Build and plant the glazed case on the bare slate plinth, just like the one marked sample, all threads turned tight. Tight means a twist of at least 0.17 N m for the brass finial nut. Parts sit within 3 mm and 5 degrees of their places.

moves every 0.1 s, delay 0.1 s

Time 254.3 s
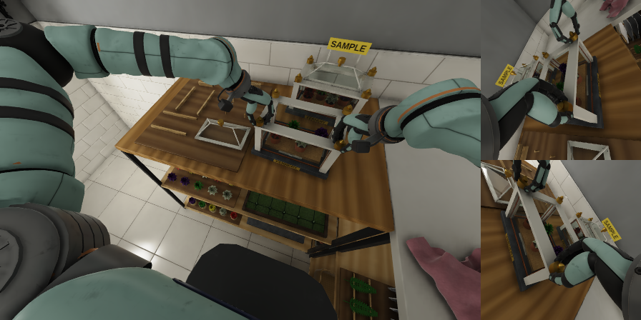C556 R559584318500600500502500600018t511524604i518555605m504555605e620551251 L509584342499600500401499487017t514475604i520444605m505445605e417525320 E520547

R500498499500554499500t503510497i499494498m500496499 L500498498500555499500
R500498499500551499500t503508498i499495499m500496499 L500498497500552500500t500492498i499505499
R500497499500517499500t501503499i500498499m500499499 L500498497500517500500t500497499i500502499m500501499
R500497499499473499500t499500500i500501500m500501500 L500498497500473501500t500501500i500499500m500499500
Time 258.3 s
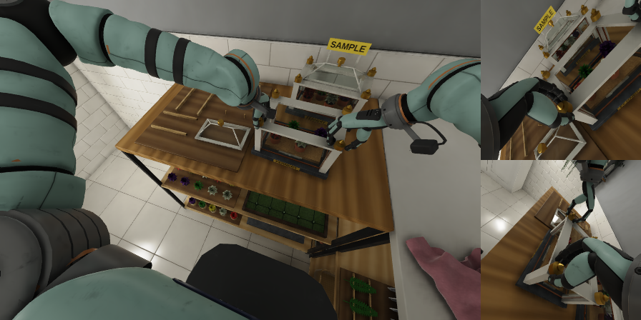C556 R559584318501600500414501552025t511520604i518560606m503558605e620559249 L509584342500600498461498408024t514478604i521442605m506441605e426516321 E520547

R499499499500448500500i500493500 L500498500502448501500m500505500
R499498499500466500500t500501500i500498499m501500500 L499497499502467501500t500499500i500501500m500501500
Rt500505499i500496499m500501500 L499497499501487501500t502495498i500501499m500501499
Rt499509498i499494498m500499499 Lt503491497i499503499m500503498
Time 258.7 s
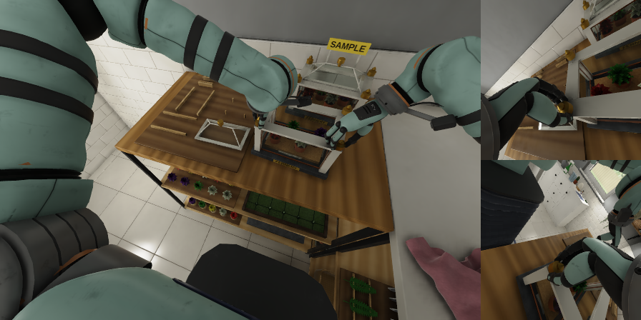C556 R558584318499600501400499493020t513522605i518556606m503555605e613559259 L509584342501600500521500402020t511477605i520445606m506444606e445508320 E520547

Rt499506498i500496498m500499499 Lt503492498i499502499m500502499
R499498499500502500500t499505499i500497499 L500498499501503500500t503492498i499503499m500502499
R499498500500521500500t499504499m500501500 L500498500500521500500
R499499500500542499500e516505478 L499499500500542500500i500504499m500503499
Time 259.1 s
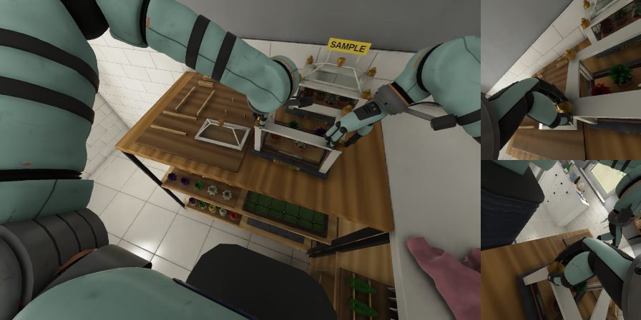C556 R559584318500600500400500499019t513523605i518555605m503555604e613558259 L509584342500600500515500401018t512476604i519444605m506445605e446508320 E520547

R499499499500552500500 L499499499500552499500t502491498
R499498499500554501500t502506498i500496499m500499500 L499498499500554499500t502490497i500505499m500504499e452523498
R499498499501553501500t503508498e511490485 L499498499500554500500t501489497
R499498498501552500500t504510498i499496499 L499499498500553500500
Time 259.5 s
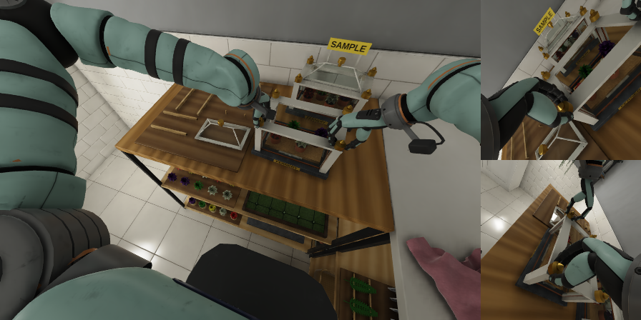C556 R559584318501600499429501570019t510523604i518554605m503555605e620557249 L509584342499600500442499419018t514475604i520444605m506445605e426517321 E520547

R499498498501551500500t504511498i499495499m500499500 L499499499499551499500
R498498498501550500500t505510498 L499498500500550499500e489527503
R498498499501551500500 L499498499500551499500
R498498499500553500500i500493498m500499499 L499499499500553499500
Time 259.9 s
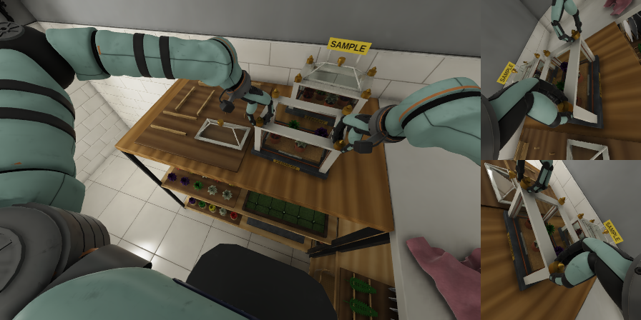C556 R559584318500600500509500600017t510524604i517555605m503554605e619548253 L509584342499600500400499493018t513475604i520444605m505445605e417529321 E520547

R498498499500554500500 L500499499500554499500
R498498499500553499500i500494498 L500498498499554499500t501491498
R499497499501525498500t503504499i500497499m500499500 L500498498499526500500t500496499i500503499m500502499
R499498500500481498500t500499500i499500500m500500501 L500499498500481500500t500499500i500499500m500499500
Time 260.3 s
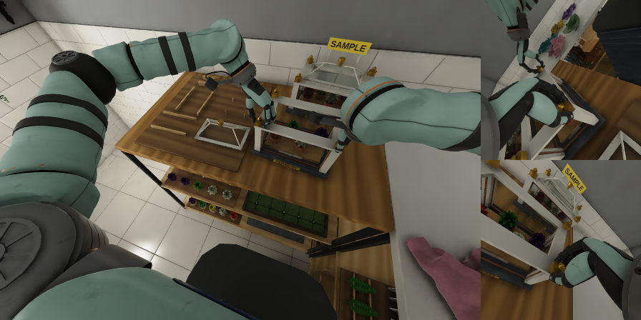C556 R559584318499600500567500574017t510524604i518555605m503554604e610536264 L509584342501600499417501556018t514476604i520445605m505445605e425537325 E520547

R499498499499454499500i500502500m500501500e526544473 L499498497501454501500t500501500
R500498498500447500500t500499500i500502500m500502500 L499498497501447501500t500502500i500498500m500498500
R501499498501447500500t500498500i500502500m500502500 L500498498501447500500i500498500m500498500
R501499499501448500500i500502500 L500499499500449500500
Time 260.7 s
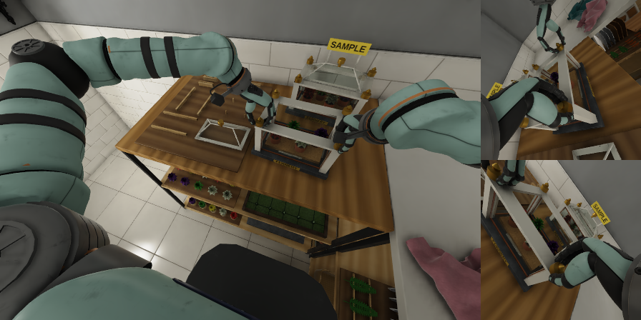C556 R558584318500600499508501600021t511523604i518557605m503557605e617548256 L509584342499600500400499493022t513477604i520443605m506442605e418531322 E520547

R501499501500449500500t500498500m500501500 L500499499500450500500
R501499501500449500500 L500498499501449499500t500501500e518479501
R501499500500448500500t501499500 L500498499502448499500
R500499500500447501500e489516514 L501498500501447500500t500501500
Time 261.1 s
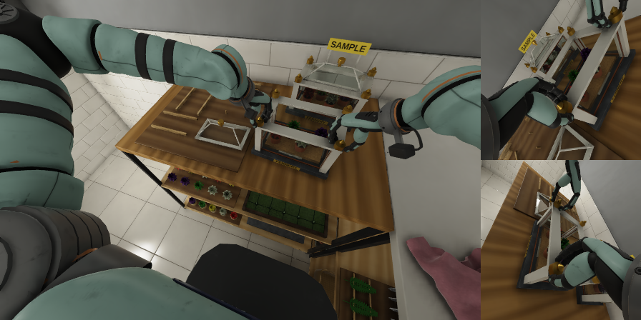C556 R559584318501600500435501576025t511520604i518558605m503558605e622555248 L509584342500600499434499425023t513478604i520442605m506442605e420521320 E520547

R499499500500446501500t502505500i500496500m500496500 L501498500501445500500t500496500i500504500m500504500
R499499499499446500500i500495500 L500498499501445501500
R499498499500454500500m500496500 L499497499502454501500t500498500i500504500m500504500
R498498499500475500500t500501500i500499500m500501500 L499497500502475501500i499500500m500501500
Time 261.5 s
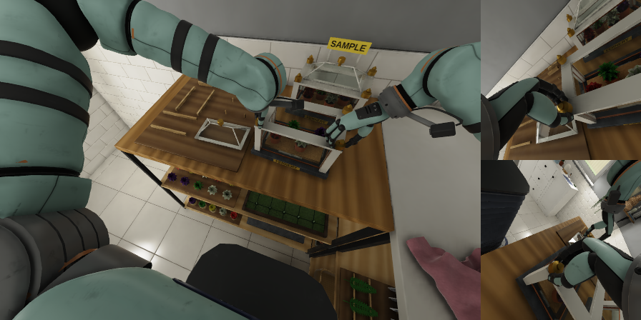C556 R559584318500600500400500506020t513522605i518556606m503555605e615559256 L509584342501600498508498400020t513476605i520445605m506444605e439512321 E520547

R498498499499501499500t499506499i500497499m501500500 L498498499501501501500t501495499i499501500m500503499
R498498498499529499500t500509497i500494498m501499499 L498498498501529501500t501490497i499503499m499504498
R498498498500548499500t500506499i500497499m500499500 L498498499501548500500t501489497i499504499m499505498
R499498499501553500500t502507498i500497499e517499474 L498498499500554499500t500490497i500505498m500506498e449525501
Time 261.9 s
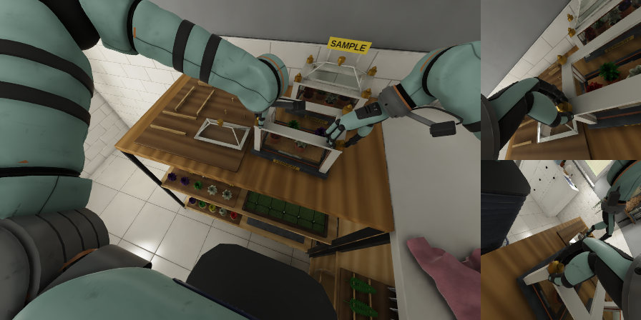C556 R558584318501600500403501524019t511523604i518555605m504554605e615558256 L509584342500600499491499400017t514475604i520445605m505444605e440511321 E520547

R499498499501553500500t502508498i499496499m500499500 L498498499500554499500
R499499499501553501500t503509498 L498499500501553499500t498491498i500505499m500506498
R499498499501552501500t502510498i499494499m500498499 L498499500500552500500i499504499
R499498499501550501500 L498498500500551500500
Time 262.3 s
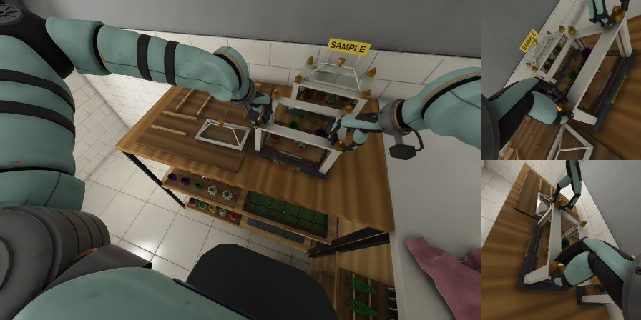C556 R559584318501600500451501587019t512523604i518555605m504555605e622555248 L510584342499600500422499438016t514474604i520446605m505444605e421521321 E520547

R499498500500550500500t502511497i500493498m500496498 L499498501500550499500e493528504
R499498500500552500500m500496499 L499499501500551498500
R499498500500553500500 L499499501499554499500
R499498499500554499500 L499498500499555499500
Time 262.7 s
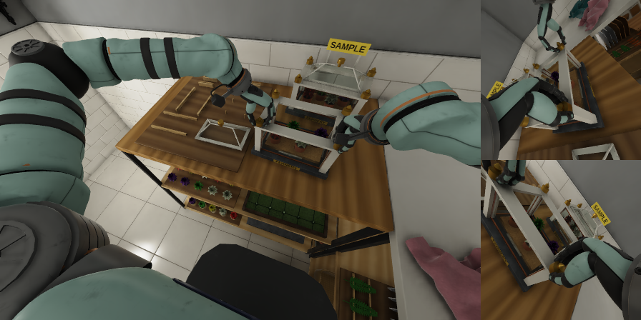C556 R559584318499600500527500596017t511524604i518555605m503555605e618546255 L509584342499600500401499511016t514474604i520446605m505445605e418531322 E520547

R500498499500547499500t502507498i499495499m500497499 L500498500500547499500t498493498i500503499m500504498
R499498499500508499500t501502500i500498500m500499500e494499507 L500498499500508499500t499498500i500501500m500502500
R499498499499467499500t500499500i500501500m500501500 L501498499500467500500t500501500i500499500m500499500
R501498498499449499500t500499500i500502500m500501500 L501498499501449501500t500502500m500499500e474479489
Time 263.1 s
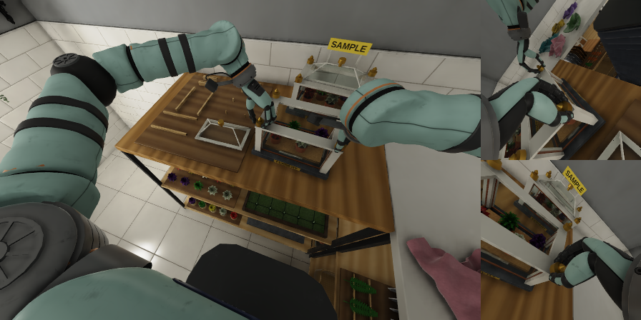C556 R558584318499600500557500582018t511524604i518554605m503555605e610536264 L509584342500600500410500544018t514475605i520445605m505444605e425538324 E520547

R502499498500446499500t500498500i500503500m500502500 L500499499501446501500t500502500i500498500m500499500
R501499499501447500500t499498500i500503500 L500499499500448499500t500502500i500498500m500498500
R500499500500449500500m500502500 L500498498500450499500m500498500
R501499501500448500500i500501500 L500498498500449500500m500498500
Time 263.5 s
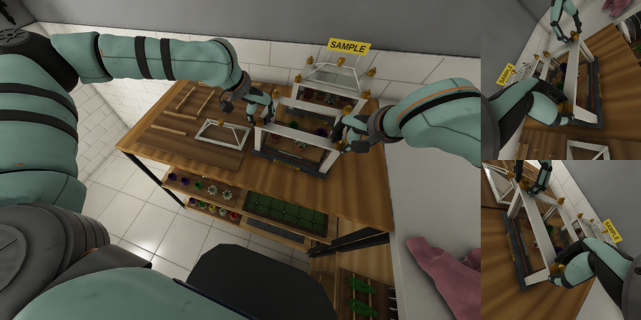C556 R558584318500600500481500598023t511522604i518558605m503557606e620551251 L509584342499600500406499467023t514478605i520443605m505442605e417527321 E520547

R501499500500446500500t500499500 L500498499501447499500t500501500i500501500
R501499500500446501500e492516508 L500498500501445499500t500502500i500501500m500501500e534482506
R500499500500446501500t501502500i499498500m501498500 L501498500501445500500t499498500
R499499499500445501500t501505500i499495500m501494500 L500498500501445501500t499495500i500504500m500505500
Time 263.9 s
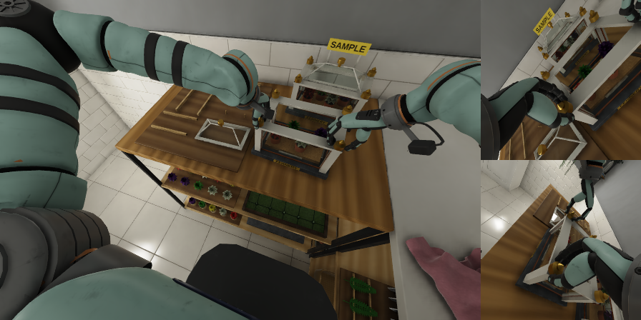C556 R559584318501600500416501554025t511520604i518559605m503558605e620558249 L509584342500600498460499409024t514479605i520443605m505441605e425519322 E520547

R498498499499447500500 L500498499501447501500i500504500
R498498500500464500500t501500500i500497500m500498500 L500498499502464501500t499500500i500504500m500505500
R498498500500486500500t501504499i500498499m500500499 L499498500502486501500t501496499i499500500m500500499
Rt500508498i500496499m500500499 Lt503491498i499501500m500502499
